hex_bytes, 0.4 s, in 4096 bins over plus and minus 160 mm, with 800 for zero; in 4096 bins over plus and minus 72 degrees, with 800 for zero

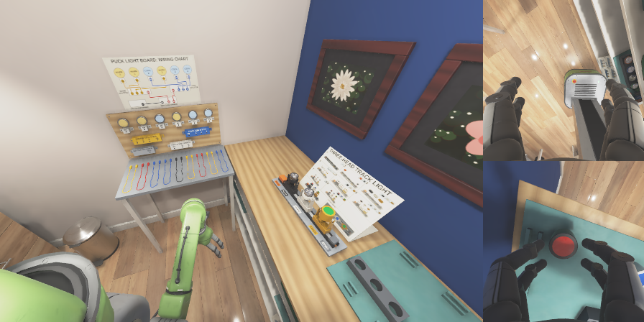R 779 717 -48, 0 100 0, -79 0 -61, 57, tips 19 -36 146, 18 37 147, -18 37 147, -18 -37 147. L -162 717 317, 0 100 0, 98 0 -22, 126, tips 18 74 147, 18 -74 147, -18 -74 147, -18 74 147. Base. Camera 795, 0 62 79, 100 0 0

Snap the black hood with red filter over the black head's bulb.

7F37F88718127FD80E8B5800800800800800800800800800800800800800800800800800800000800800800800800800800800800800800800800800800
